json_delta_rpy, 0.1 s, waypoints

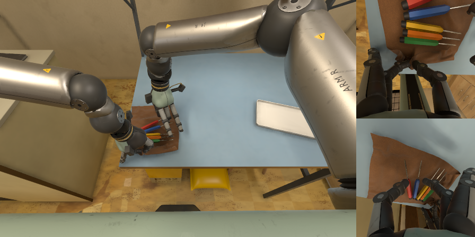R 501 60 47, -16 3 -99, -83 -55 12, 28, tips 0 -24 145, 23 99 132, 0 22 147, -23 101 131. L 367 119 33, 7 -20 -98, 12 -97 21, 0, tips 0 0 143, 23 -84 143, 0 -16 145, -23 -86 142. Base. Camera 127 1 574, 57 -1 -82, -1 -100 0

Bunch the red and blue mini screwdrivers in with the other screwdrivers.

{"right": {"position": {"x": 22.2, "y": -5.0, "z": -6.0}, "rotation": {"roll": -3.5, "pitch": -6.7, "yaw": -3.1}, "thumb": {"thumb_x": 0.0, "thumb_y": -0.4, "thumb_z": 0.1}, "index": {"index_x": 0.0, "index_y": 3.2, "index_z": -3.2}, "middle": {"middle_x": 0.0, "middle_y": 1.3, "middle_z": 0.0}, "ring": {"ring_x": 0.0, "ring_y": 3.0, "ring_z": -3.0}}, "left": {"position": {"x": -0.9, "y": 0.1, "z": 0.7}, "rotation": {"roll": -0.1, "pitch": 0.0, "yaw": 0.0}, "thumb": {"thumb_x": 0.0, "thumb_y": -21.6, "thumb_z": -14.6}, "index": {"index_x": 0.0, "index_y": -4.6, "index_z": -4.1}, "middle": {"middle_x": 0.0, "middle_y": 34.4, "middle_z": -19.5}, "ring": {"ring_x": 0.0, "ring_y": -2.5, "ring_z": -2.3}}, "base": {"forward": 0.0, "left": -0.3, "turn_left": 0.0}}
